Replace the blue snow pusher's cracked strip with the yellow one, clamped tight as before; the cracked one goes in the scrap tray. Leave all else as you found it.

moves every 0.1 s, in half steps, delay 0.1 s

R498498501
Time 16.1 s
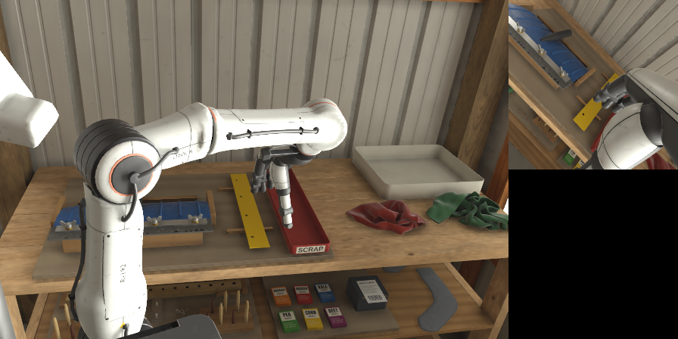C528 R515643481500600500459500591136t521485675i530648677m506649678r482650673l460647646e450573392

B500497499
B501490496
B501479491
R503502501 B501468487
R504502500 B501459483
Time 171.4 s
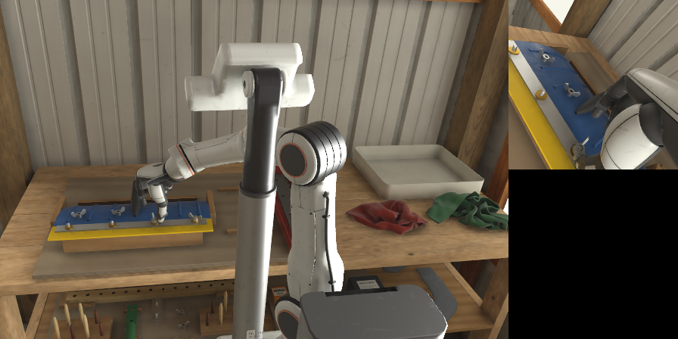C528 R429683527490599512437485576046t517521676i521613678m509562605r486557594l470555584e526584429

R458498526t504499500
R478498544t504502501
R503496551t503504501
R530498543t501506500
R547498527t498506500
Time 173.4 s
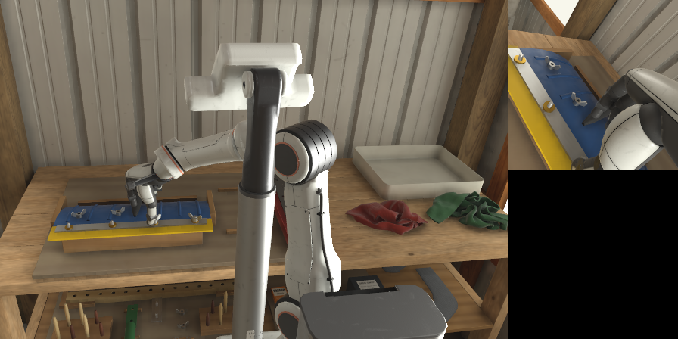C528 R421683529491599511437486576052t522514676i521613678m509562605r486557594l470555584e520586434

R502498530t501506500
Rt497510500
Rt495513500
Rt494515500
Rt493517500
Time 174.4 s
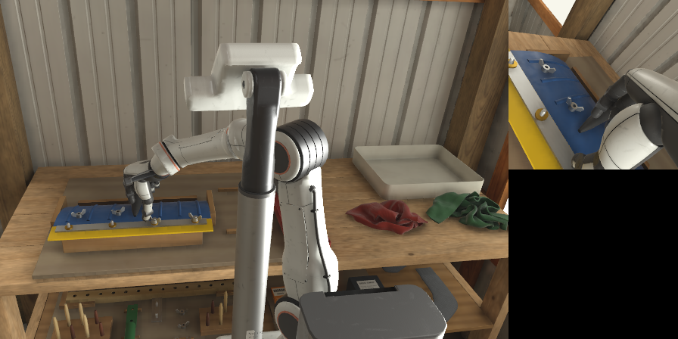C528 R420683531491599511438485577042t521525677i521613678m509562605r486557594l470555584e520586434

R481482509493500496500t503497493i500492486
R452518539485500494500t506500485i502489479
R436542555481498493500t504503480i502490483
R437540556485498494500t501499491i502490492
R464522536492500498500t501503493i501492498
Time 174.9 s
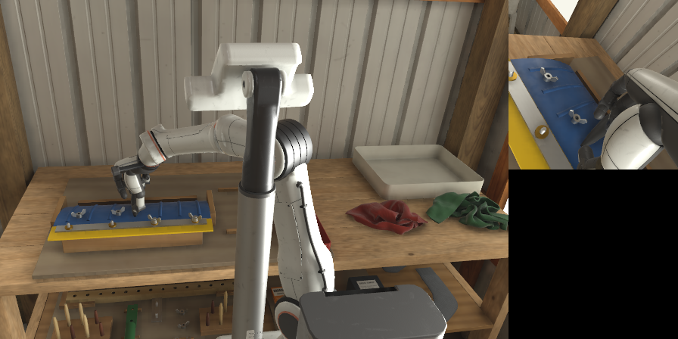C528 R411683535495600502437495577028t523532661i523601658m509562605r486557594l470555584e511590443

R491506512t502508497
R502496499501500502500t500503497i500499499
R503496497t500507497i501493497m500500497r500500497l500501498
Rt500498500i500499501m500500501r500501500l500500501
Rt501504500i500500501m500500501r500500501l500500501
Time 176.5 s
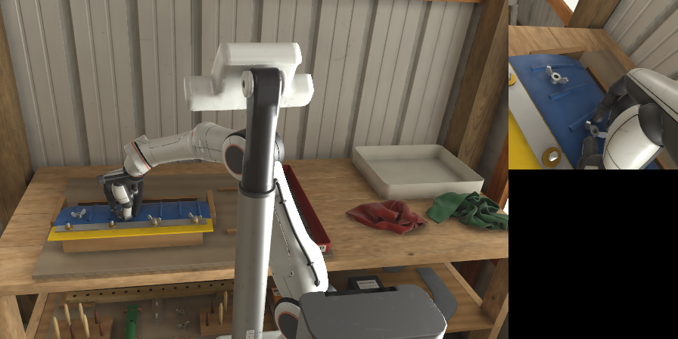C528 R403695538496600498438499579014t524541654i524592656m509562605r486557594l470556585e501596451

Ri500495500
Ri501494499
Rt500501500i501494499
Rt500501500i501495500
Rt500502500i500495500
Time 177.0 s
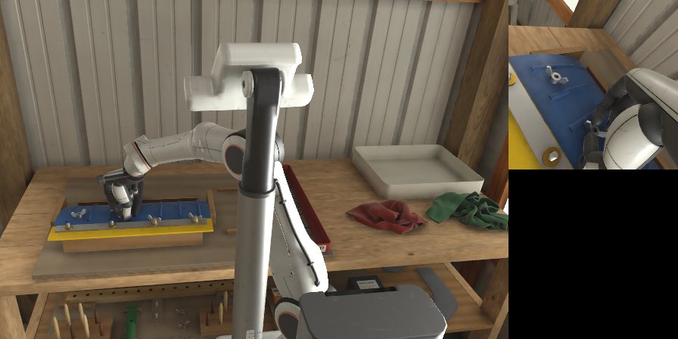C528 R403696538496600498438499579006t524546654i525585656m509562605r486557594l470556585e501596451

Rt500503501i500495500
Rt500499500i500499499
Rt501502499i501498498m500500497r500500497l500500497
Rt501503498i501497497m500499495r500500496l501500496
R503494497t501504499i501495498r500500496l501501496
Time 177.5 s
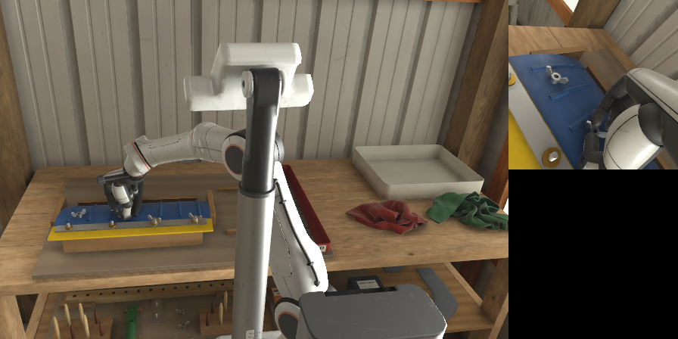C528 R403696538496600498438499579004t524547654i526583656m509562604r486557592l470556583e501596451

R503482497i500496499m500500495r500500496l501501496
R503456490t500503500i500497500m500500495r500500496l501501496
R503436480502500501500t500502500i500499500r500501496l500501497
R504442455506500502500t500501500m500501497r500501497l500501497
R505466433508498502500t500502499i500498499r499502498
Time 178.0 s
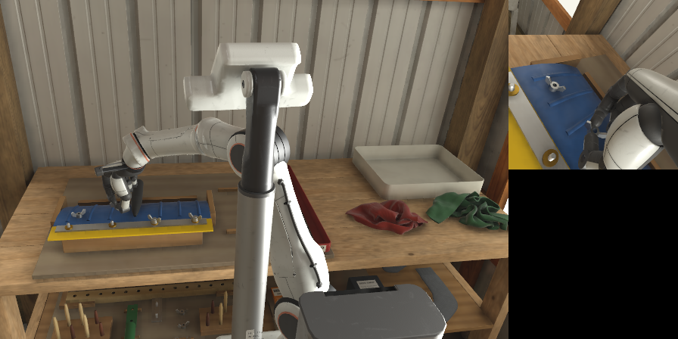C528 R403686535495600500439498579003t525547654i526582657m509561596r486558586l470557577e504593448

R505486421510496501500i500497499l500500499
R506492423508496500500t500503499m500501498r499501498
R505496452504498501500i501496498r500501498l500500499
R502498484t500504499m500501497r500501497l500501498
Rm500501497l500501498
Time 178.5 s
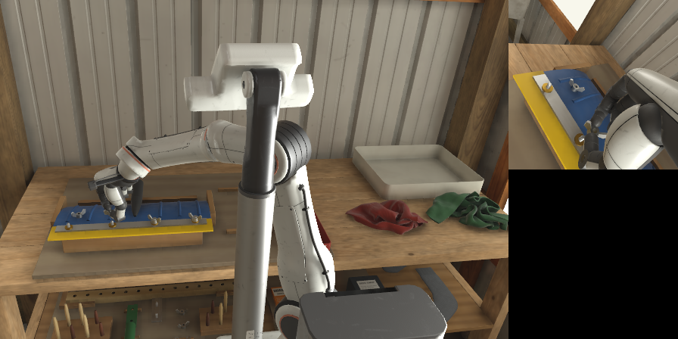C528 R404683519494600507437491577004t524547654i526582656m509563593r486559582l469558575e512588436

Ri500497499r500501498
R502500501499500498500t500502499m500499501r500500501l501499501
R501514498500498494500m500499504r500500503l501499502
R499528496499494489500m500499504r500499503l501499503
R501524496t500503499m500500503r500499502
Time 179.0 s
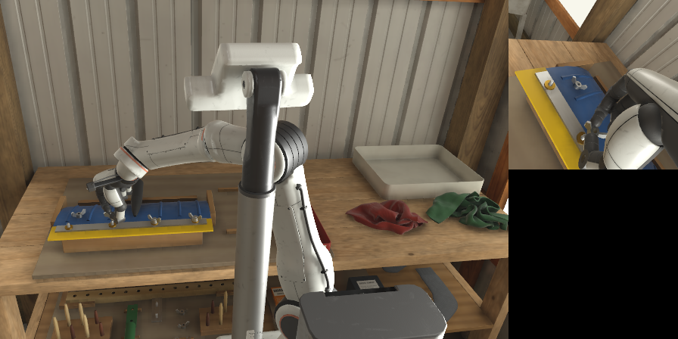C528 R403687519499600505435495576004t524547654i526582657m509563594r486559584l469558576e509589438

R502512499
R502504501500500500500
hold
R500500500
R501500498
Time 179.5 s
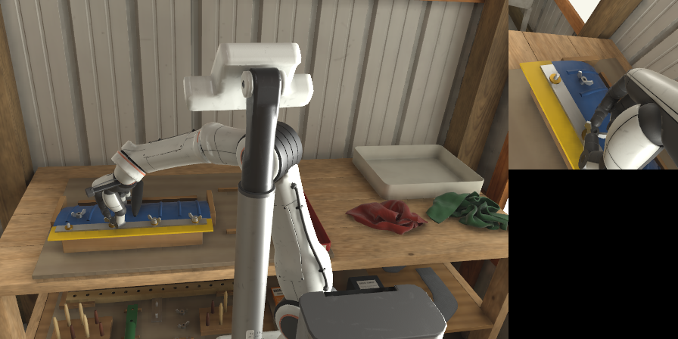C528 R403689519500600505435496576004t524547654i526582657m509563595r486559585l469557577e508589438

R503500497
hold
R505498497
R504498501
hold
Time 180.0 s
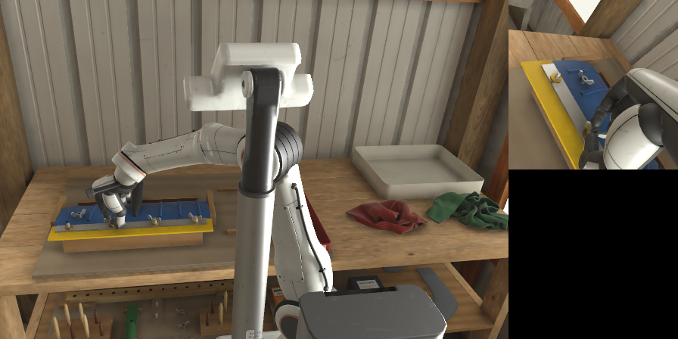C528 R403689519500600505435496576004t524547654i526582657m509563595r486559585l469557577e509589438

R502500501
R501502498
R501504498
hold
hold
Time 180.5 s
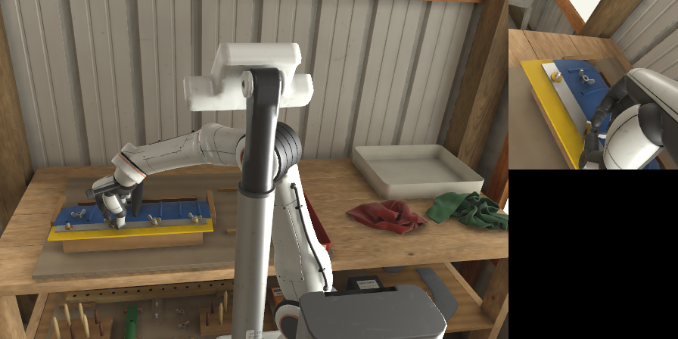C528 R403690519500600505435496576004t524547654i526582657m509563595r486559585l469557577e508589438

hold
R502500499501500502500t500501500i500499500m500500501r500500501
R502502499501500504500t500499500i500499500m500500499r500500499
Ri500501500m500500499r500500499
Rt500498500i500502500m500500499r500500499
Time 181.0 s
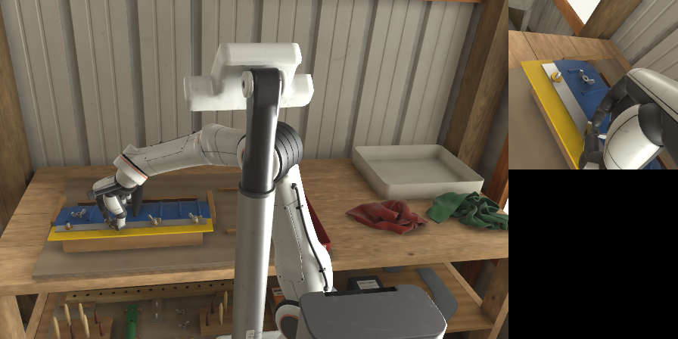C528 R403691519498600505435495576006t524546654i526583657m509563595r486559584l469557577e509589438

Rt500498500i500503500m500500501
Rt500497500i499503500
Rt500493500i499509500m500500504r500499503l500500502
Rt500495500m500499507r500499506l500500504
Rt500498500i499506499m500499507r500499506
Rm499500506r500499506
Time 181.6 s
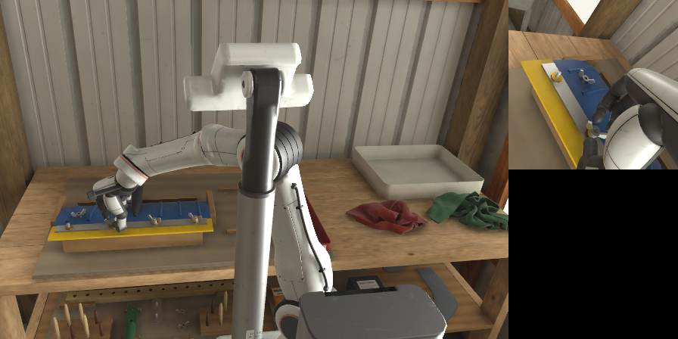C528 R403691519498600505435495576016t524540654i525592657m509562600r486558589l469557580e509589438

Rr500500503l500500502
Rt500499500i500501500r500500502
R502492501t500496500i500504500m500500501r500500501l500499502
R500484500501502502500t500497500i500502500
R499478502t500492501i499507501l501499501
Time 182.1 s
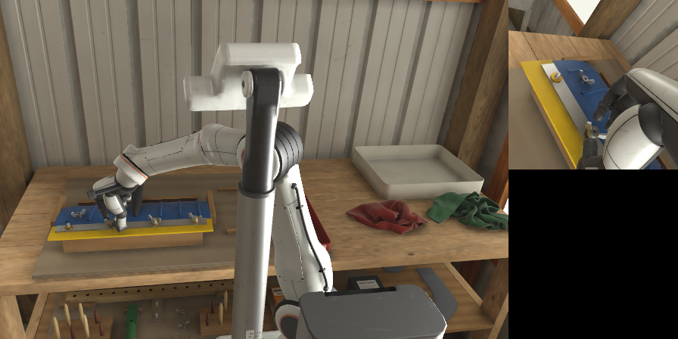C528 R403689519497600506435494576020t524538654i524596656m509562605r486557593l469557583e509589438

R498476501503500503500t500498500i499501500l501499501
R497474505503500505500t499494503i499506503l501499501
R497472505505502505500t496492512i498509513l501499501
R497476505505502505500t497488519i498514521
R495484505505502505500t502491517
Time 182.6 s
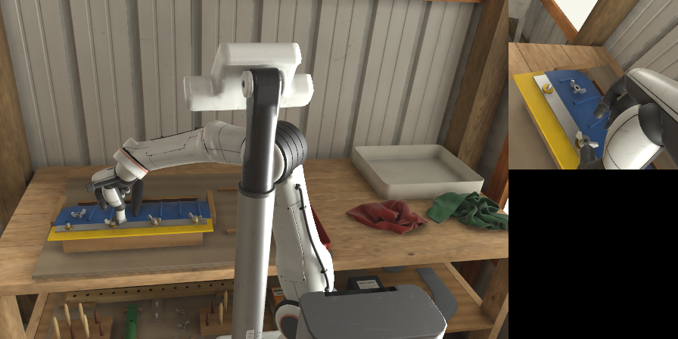C528 R402683520494599509436489576035t521528663i522607667m509562605r486557594l470555584e510588437

R497492505503502505500t502496509
R493496502503500505500t500500503
R475498500t501500500
R457500499t501498500
R453500514t499498500
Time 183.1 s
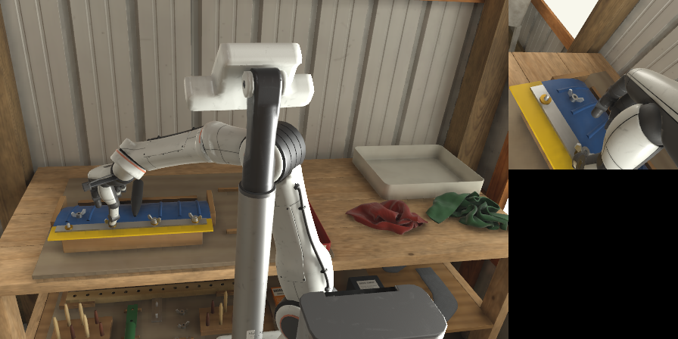C528 R397682521491599511437485576045t523522676i521614678m509562605r486557594l470555584e510589437

R464498534
R489498549
R514498549
R538496537
R551496518t497503500
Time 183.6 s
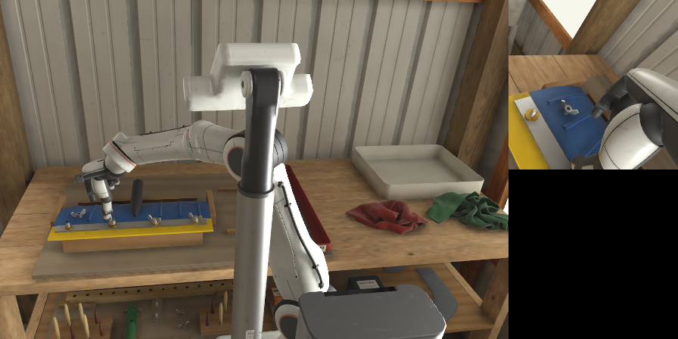C528 R394682532491599511437486577047t524519677i521614678m509562605r486557594l470555584e503592443

R555498490
R546502467
R522500450t498497500
R496500447t499495500
R470498457t501495500
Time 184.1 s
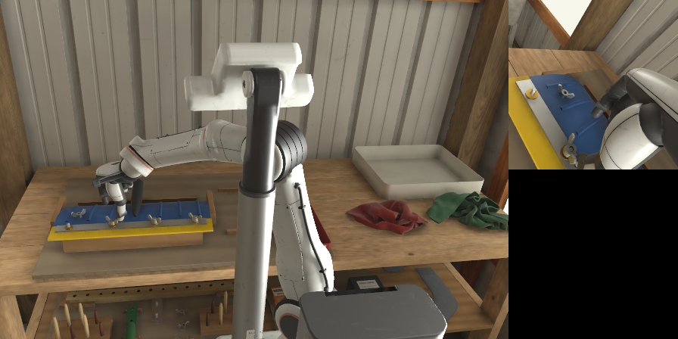C528 R401682524490599512437485576044t518522676i521614678m509562605r486557594l470555584e511588437

R455500475t502495500
R451498504t504498501
R457498528t505500501
R481498547t504503500
R504498553t503505500
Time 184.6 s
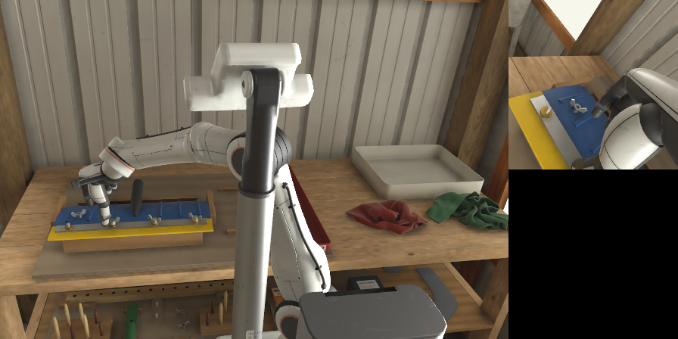C528 R390683527491599511437486576052t522514677i521614678m509562605r486557594l470555584e502592442

R530496541t500506500
R549496526t498505500
R556498499t496504500
R550500474t495502499
R529500454t495498499
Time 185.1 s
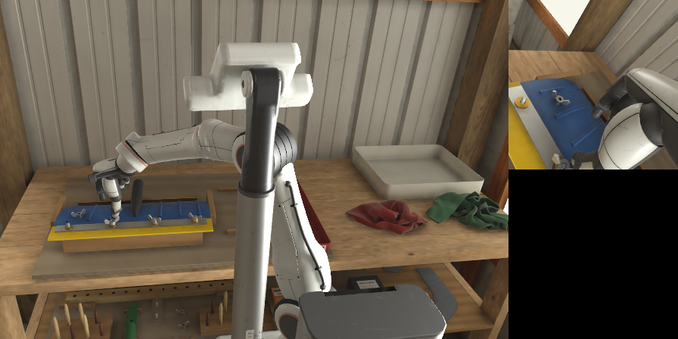C528 R399682531490599511437485577042t524524677i521614678m509562605r486557594l470555584e506591442

R504500445t497496500
R477500453t500494500
R458498470
R450498495t503496500
R453498521t504499501
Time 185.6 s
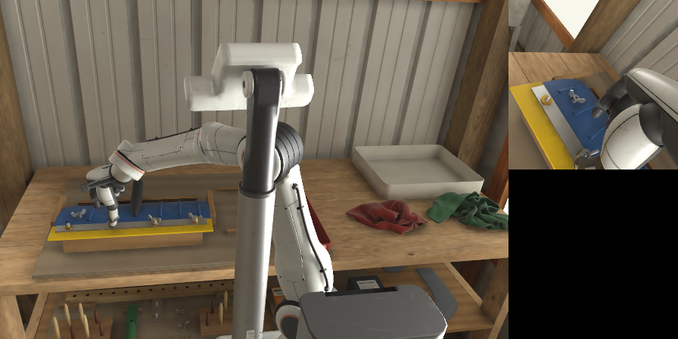C528 R394683522491599511437485576050t518517676i521614678m509562605r486557594l470555584e507590439

R474498543t504501501
R499498551t503504500
R525496546t501506500
R544496530
R552498506t497504500
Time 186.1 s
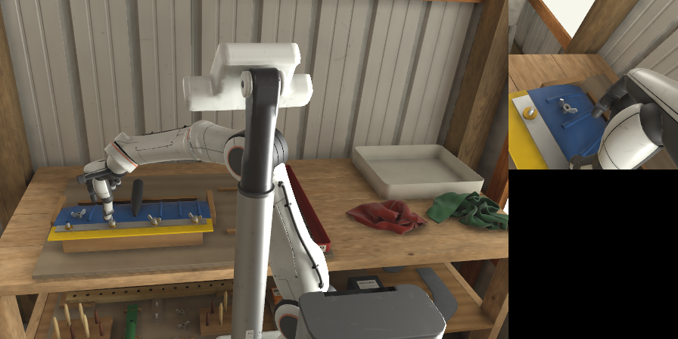C528 R393683532491599511437486577048t526519677i521614678m509562605r486557594l470555584e503593443

R552500485t495502500
R536500483
Rt495497500
Rt498496500
Rt499496500
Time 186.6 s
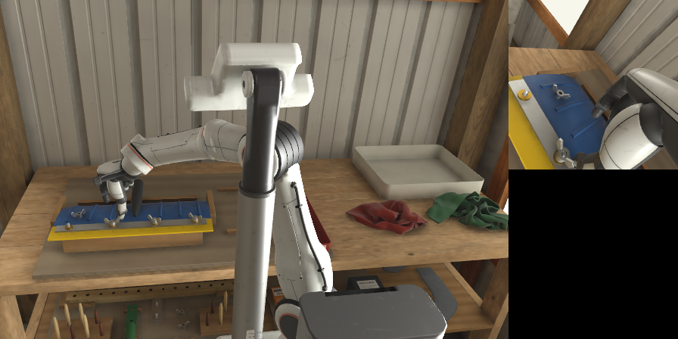C528 R402683531490599511437485576044t520523677i521614678m509562605r486557594l470555584e509589440

R503498495t500496500
R505498474
R502498453t501496500
R482498450t501496500
R462498463t502496500
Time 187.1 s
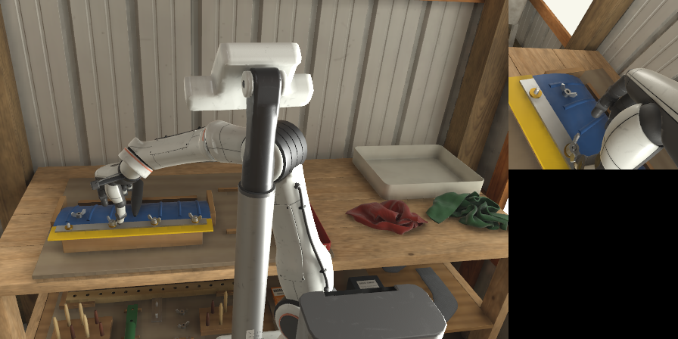C528 R401683524490599511437485576046t519520677i521614678m509562605r486557594l470555584e510588438

R451500489t503498500
R453498514t504500500
R469498537t504502500
R492496545t503504500
R501496533t501505500
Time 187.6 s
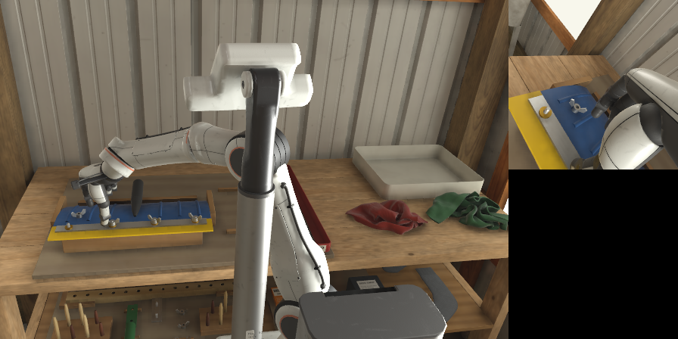C528 R391683526491599511437486576053t523514677i521614678m509562605r486557594l470555584e503592441

R503496513t499508500
Rt496510500
Rt495511499
Rt494512499
R502496494t493512499
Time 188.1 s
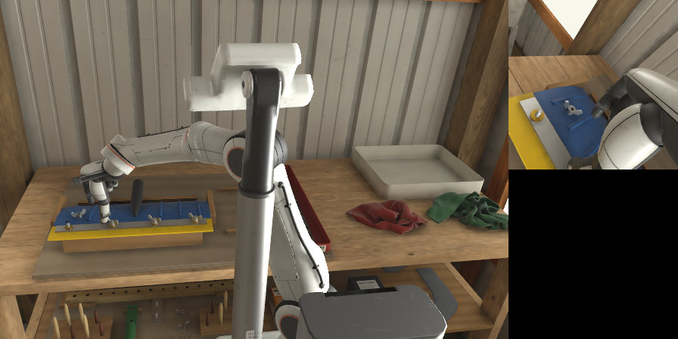C528 R391683529491599511437486577051t526516677i521614678m509562605r486557594l470555584e502593443

R500496477t492511499
R502484469t493510499
R503464472
R491470495496500499500t502499496i500494490
R466504528489500495500t504502489i501489480
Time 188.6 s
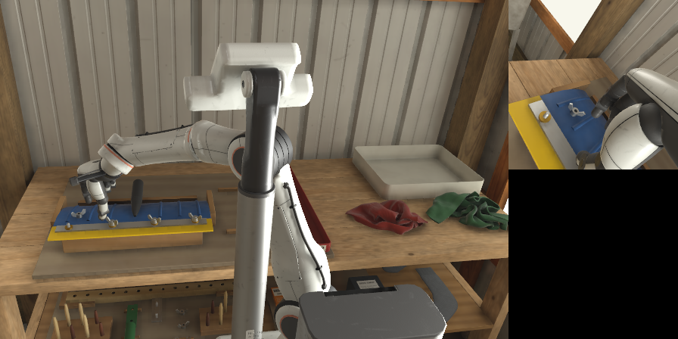C528 R390678524490599511438486577038t519527675i521611676m509562605r486557594l470555584e504591440

R447536552484500491500t505505480i502489480
R441544559481500493500t502504485i502491488
R455530544486500496500t501504491i502491497
R482512522t501508497i501496500
Rt500502500i500500499
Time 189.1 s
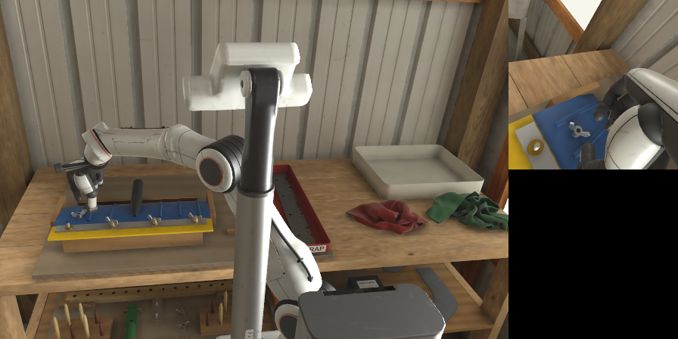C528 R378687535497600498437500577024t523533656i524595657m509562605r486557594l470555584e488604453

Rt500503498i500496498m500500499r499500499l500501499
Rt500496499i500497500m500500501r499500500l500501500
R501500498t500502499m500500501l500500501
R494510492t500505499i500498499m500501500l500500501
R484526483501498502500t501513497i501491496m500500496r500501496l500500497
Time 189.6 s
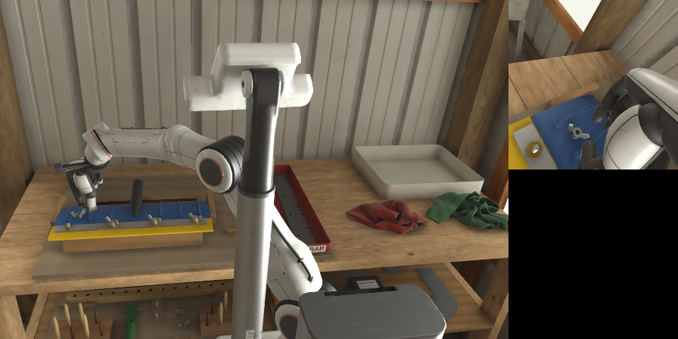C528 R378687535496600498437499578020t524536654i524593656m509561605r485557594l470556585e488604454

R486536484t501502500i500500501m500500501r501500500l501500500
R496534493t500500501i500499501m500500501l501500500
R501524498t500497502i499504502m500500503r500500502l501500502
R502514499t500499501l500500501
R502506499
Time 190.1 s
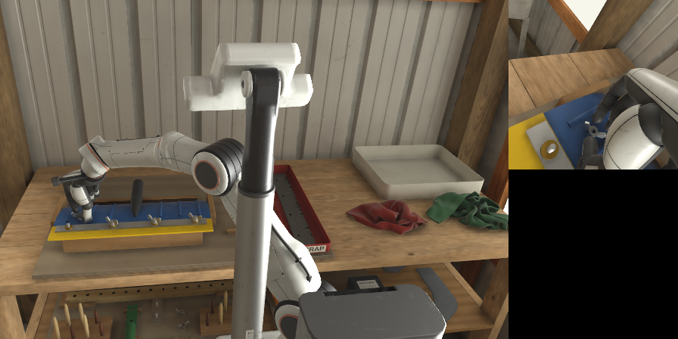C528 R375695533495600499436498577014t524541654i525591656m509561605r486557593l470556584e486606454

hold
Rt500505501i500496500
hold
Ri500495500
Rt500502500i500495500
Ri501495500
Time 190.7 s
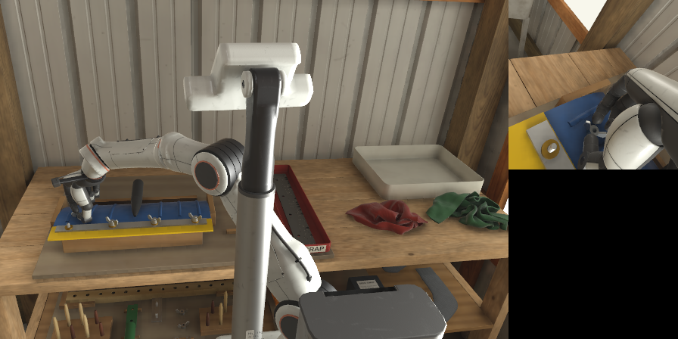C528 R375695533495600499436498577007t524546654i525588657m509561606r486557594l470556585e486606454

Rt500502500i501495500
Rt500502501i501495500
Rt500499500i500499499
Rt500501499i500498498m500501498r500500499l500500499
Rt501503498i501496497m500499495r500500496l501500496
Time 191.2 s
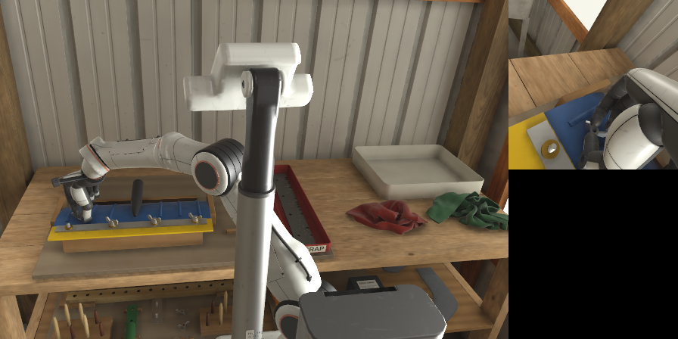C528 R375695533495600499436498577004t524547654i526583657m509561606r486557594l470556585e486606454

R503498497m500499495l501501496
R502490499i500496499m500500495r500500496l501501496
R501474496t500503500m500500495r500500496l501501496
R503448490t500502500i500498500m500500496r500500496
R502436476502500501500t500501500m500500496r500501496l500501497
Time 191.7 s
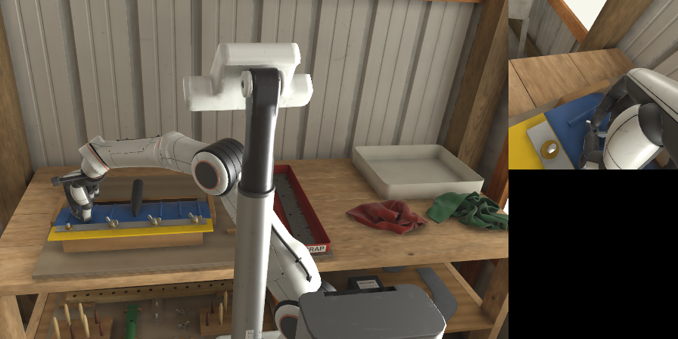C528 R375692532495600499436498577003t524547654i526582656m509561597r486557587l470557578e487605453

R503450451506500502500i500499499m500502498
R500472430508500500500t500502500i500498499m500501500r499502499
R498486423510500501500t500503499
R498490431508500500500m500501500
R500496461i501497499m500501498r500501499
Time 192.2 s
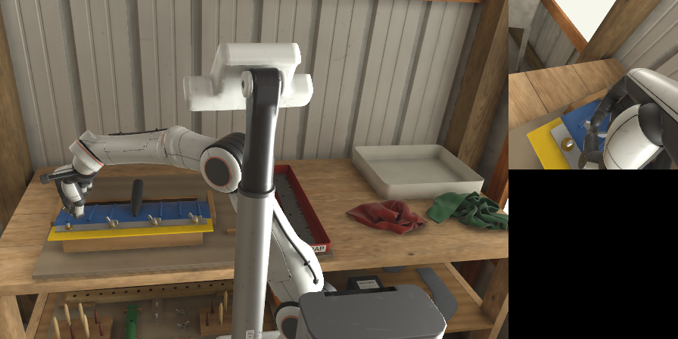C528 R374683519494600504437493577004t524547654i525583657m509562595r486558585l469558576e491598444

R503498488500500500500t501504498i501496498m500501497r500501497l500501498
Rt501503499m500501497
Rt500502499i500498499m500500498r500501498
R502502499499500498500t500501500m500499501r500500501l501499501
R501520498500502494500m500499503r500500502l501499502
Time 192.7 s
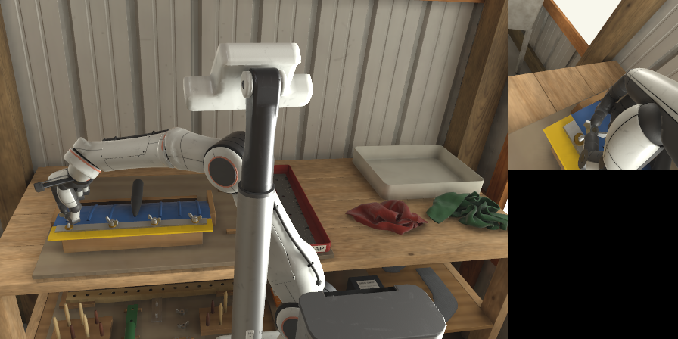C528 R374683514494600506437491577004t525548654i526583656m509564592r486559582l469559574e493597442

R501532496500504494500m500499504r500499503
R501526496499502496500l501499502
R502510499
R502502501
R502502501
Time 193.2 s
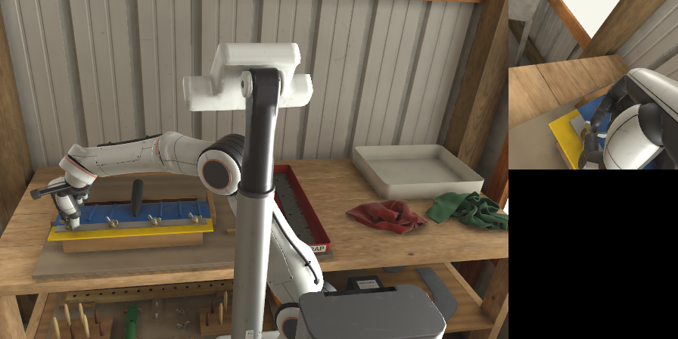C528 R374689514498600506438494578004t525547654i526583656m509562596r486558585l470557577e490599443

R501500498
hold
R503498497
R505498497
hold
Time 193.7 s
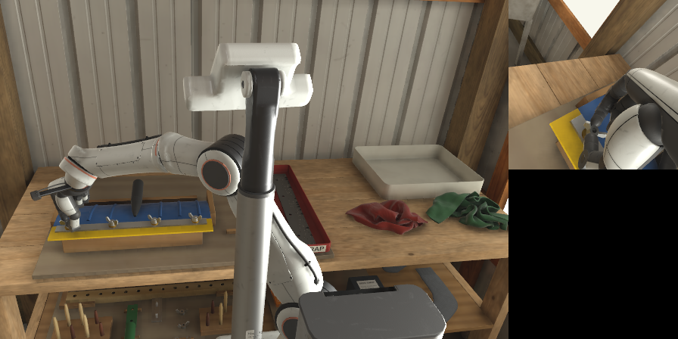C528 R374689514498600505438494578004t525547654i526583656m509562596r486558585l470557577e489599443

R504498501
R504500501
R502500501
R501502498t500503499i500498500m500500501
R501504498
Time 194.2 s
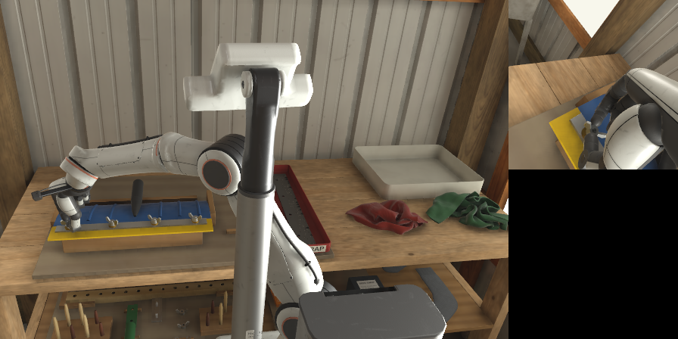C528 R374690514498600505438494578004t525547654i526583656m509562596r486558585l470557577e490599443

hold
hold
R502500499502498499500
R502500499503498497500t500501500i500499500
R502500499501498496500t500499500i500501500
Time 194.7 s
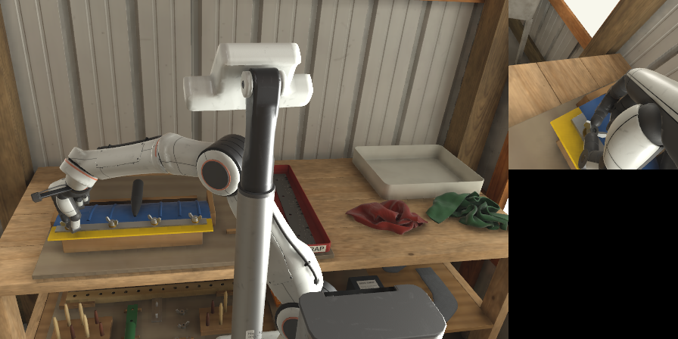C528 R374690514499600506437494577003t524548654i525583657m509562596r486558585l470557577e489599443

hold
Rt500498500i500502500
Rt500497500i500502500
Rt500496500i499504500
Rt500493500i499508499m500500503r500500503l500499502
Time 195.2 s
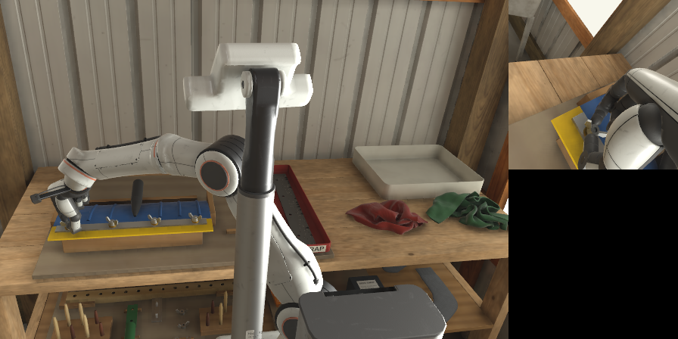C528 R374691514500600506436495577008t524545654i525586658m509562597r486558585l470557577e489599443

Rt500496500r500498504l500499505
Rm500500507r500498505l500499506
Ri500501500r500499504l501499503
Rt500499501i500501500m500500505r500500503l501500502
R502492499t499496501i499504500r500500502
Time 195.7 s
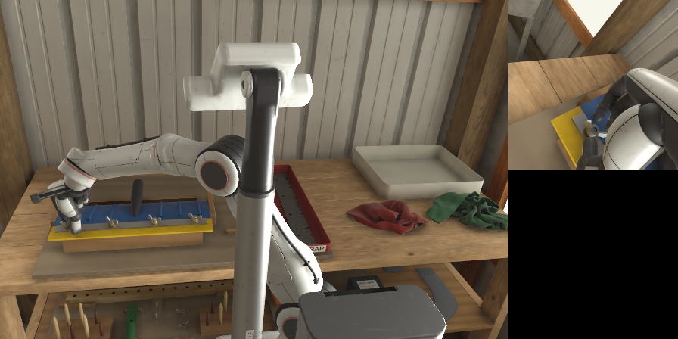C528 R374691514500600506436495577016t524540654i524594657m509562604r486557592l470555583e489599443

R500484500501500502500t500498500i500502500r500501502l500500501
R499478502t499493500i499506500l500500501
R497476503503500505500t500498500i500501500
R495474505502500507500t499494502i499506502
R495472505502500507500t497491511i498509512
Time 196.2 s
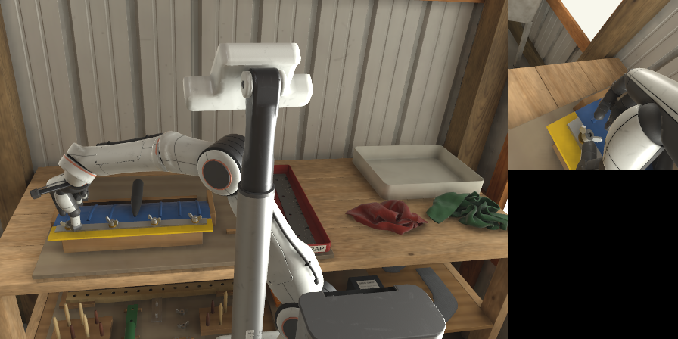C528 R373686515497600508437492577025t523534655i524599657m509562605r486557594l470555585e490599442

R497476505504500507500t497488518i498511520
R497482503504500507500t501491517
R495490503502500507500t502496510
R491496502t501499504i500502502
R475500500501500502500t501500501
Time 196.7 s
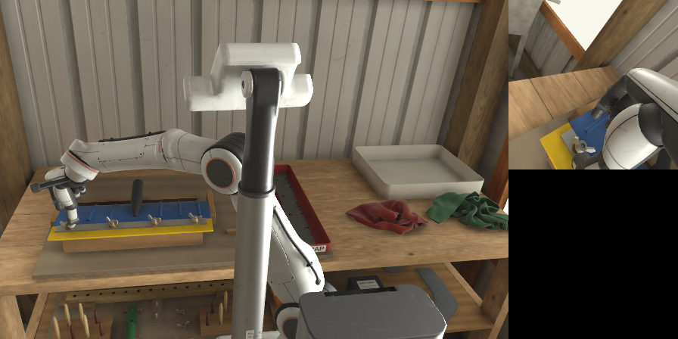C528 R371682516491599510437486577044t523521676i521610677m509562605r486557594l470555585e491598442

R457500499t500498501
R453500512t499498500
R464498534
R489496549
R513498551t499503500
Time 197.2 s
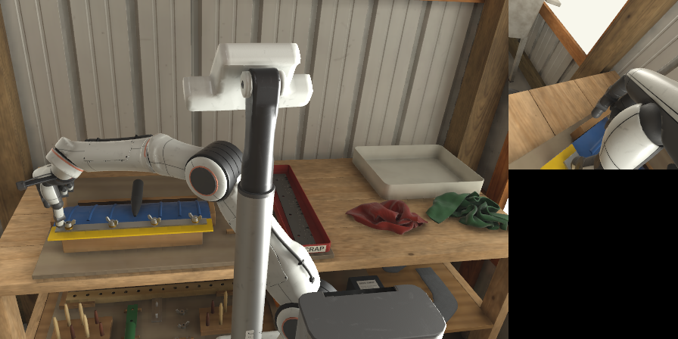C528 R361682521491599511437486577049t522517677i521613678m509562605r486557594l470555585e483604445

R538498537t498504500
R553498518t497504500
R554498492
R546500469t495499500
R522500450
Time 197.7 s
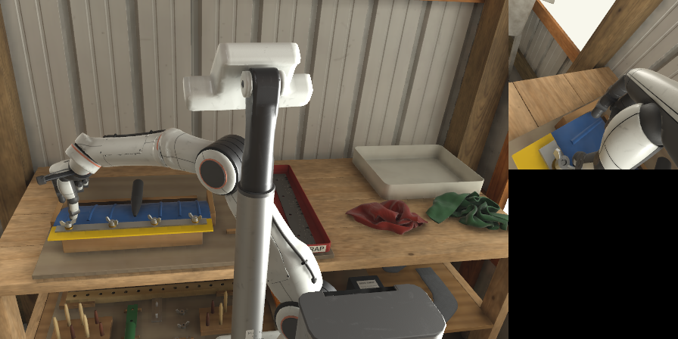C528 R371682526490599511438485577042t521524677i521613678m509562605r486557594l470555585e488601447

R496498445t499495500
R470500457
R455498475t502496500
R452498502t504497500
R460498527t505500500
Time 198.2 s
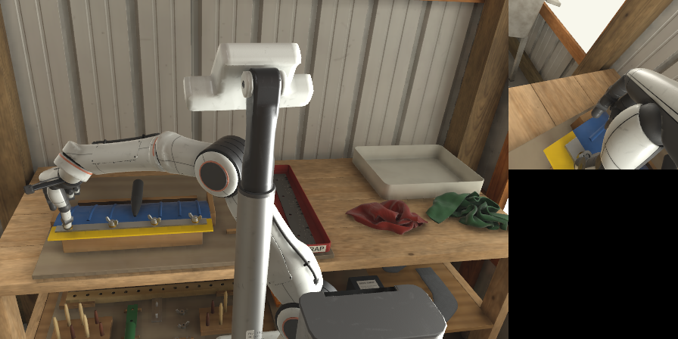C528 R365683516491599511437486576049t517517676i521613678m509562605r486557594l470555585e488600443

R482498545499500502500t504502500
R505496551t503504500
R532496544t501505500
R549498527t497505500
R556498500t495505500
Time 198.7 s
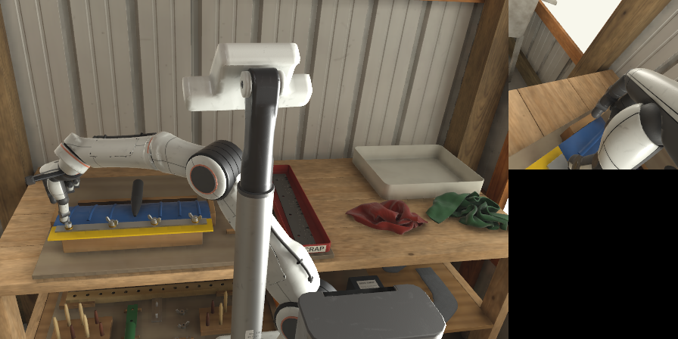C528 R366683527490599510437486577046t527520677i521613678m509562605r486557594l470555585e486603448

R550500474t493502500
R531502454t493498500
R506500446t495495500
R477498453t499494500
R459498468t501494500
